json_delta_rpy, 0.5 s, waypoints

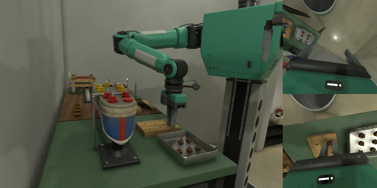R 465 -79 36, 0 0 -100, 39 92 0, 15. L 474 252 295, -1 0 -100, 0 100 0, 110. Camera 1001 299 286, -68 -70 -21, -72 69 4

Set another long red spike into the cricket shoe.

{"right": {"position": {"x": 142.6, "y": 20.7, "z": 135.4}, "rotation": {"roll": 0.2, "pitch": -0.4, "yaw": 16.6}, "grip": 0.00}, "left": {"position": {"x": -0.1, "y": -0.1, "z": 0.1}}}
